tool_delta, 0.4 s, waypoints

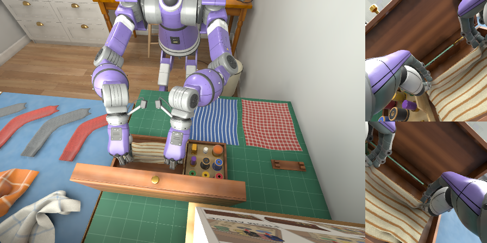R -189 557 253, 0 100 -3, 0 -3 -100, 0, tips 15 44 123, 23 58 125, 6 56 124, -10 43 56. L -34 551 238, 0 100 -3, 21 3 98, 0, tips 16 -43 122, 24 -55 124, 6 -54 123, -10 -43 56. Base. Camera 1379, 0 81 59, 100 0 0

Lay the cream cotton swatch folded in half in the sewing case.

R498514516500500500500t501512495i499494498m500495497r500499501 L498483519500500500500t501490496i498506498m500504498r500500500 B500500500
